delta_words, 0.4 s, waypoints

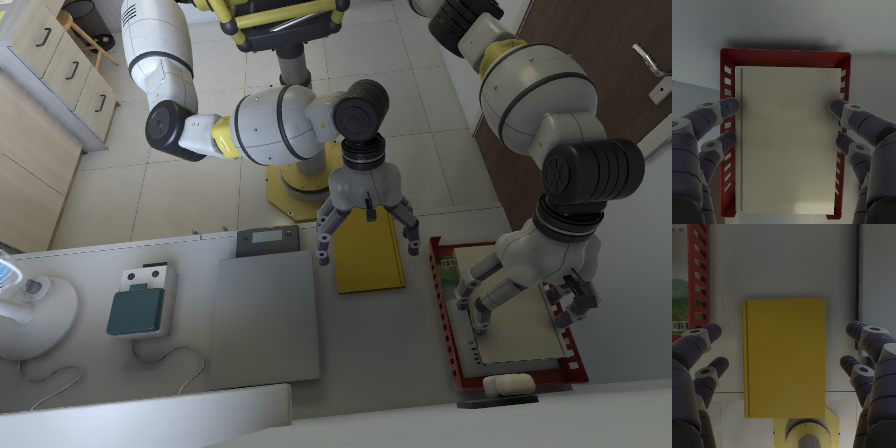R 33 746 340, 3 94 -34, -100 0 -9, 187, tips 29 -106 235, 29 106 235, -29 106 235, -29 -106 235. L 328 705 167, 2 95 -32, -100 0 -7, 134, tips 30 81 236, 29 -78 235, -29 -91 235, -29 98 234. Camera 1629, -5 88 47, 100 6 0

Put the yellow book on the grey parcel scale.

R down 48 away 1 tipaway 0 close 1t500500499i500500500m500500500r500500500 L up 2 away 1 tipaway 0 close 15t500483500i500536497m500537500r500455501
